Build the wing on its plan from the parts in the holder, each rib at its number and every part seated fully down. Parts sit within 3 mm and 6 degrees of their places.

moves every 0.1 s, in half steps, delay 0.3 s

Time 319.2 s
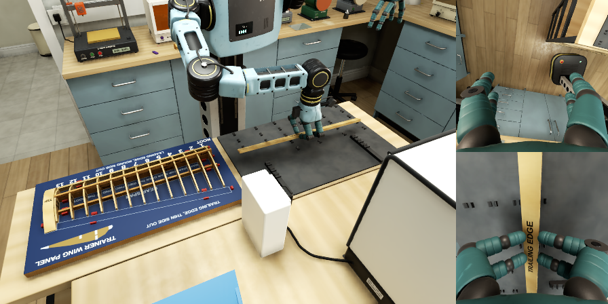C541 R558644436499600500532500405014t519485608i519515607m481514608r481485609e482586427 L650591544500600500417500444112t519566631i519434631m481434631r481566631e605546605

R437498463500550502500
R435500463500550502500
R437500463500548500500
R437500463500548500500
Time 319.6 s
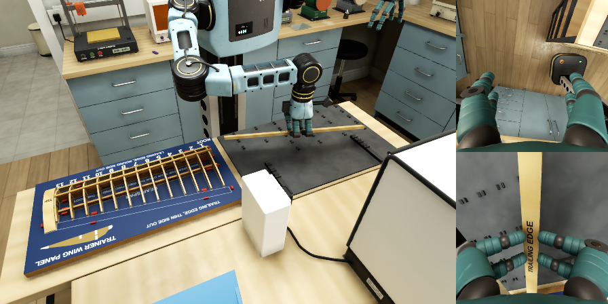C541 R548638430500600500501500400014t519485608i519515608m481515608r481485609e470584424 L650591544500600500417500444112t519566631i519434631m481434631r481566631e605546605

R435500463500548500500
R432498468500550500500
R425500485500550502500
R420500503500550502500
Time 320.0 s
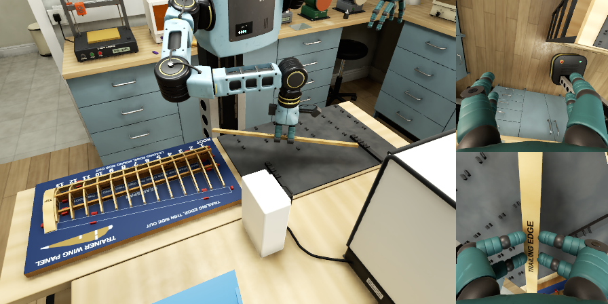C541 R539638424500600500476500403014t519485608i519515608m481515609r481485609e462584424 L650591544499600500417500444112t519566631i519434631m481434631r481566631e605546605

R417500512500548502500
R414500514500548500500
R415498510500548500500
R418500504502550500500
